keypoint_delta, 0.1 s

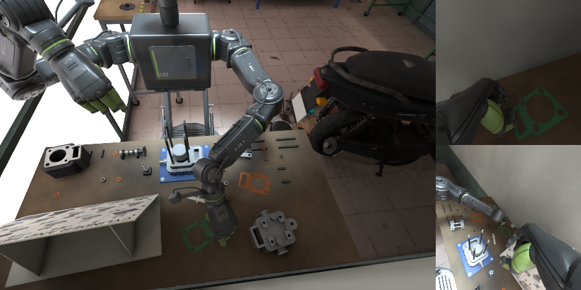R -222 357 350, 19 97 16, 64 0 -77, 11, tips 15 28 124, 16 64 126, 6 43 74, -10 40 66, -21 39 59. L 19 672 120, -4 99 -9, -47 6 88, 7, tips 17 -31 106, 18 -62 108, 7 -44 74, -10 -40 66, -21 -39 59. Base. Camera 1498, 3 83 55, 100 -3 0

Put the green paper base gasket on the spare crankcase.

R500500500503500496497500503t500500500i500500500m500500500l500500500 L500501500498501503503500496t500500500i501500500m500500499r500500500l500500499 B500500500
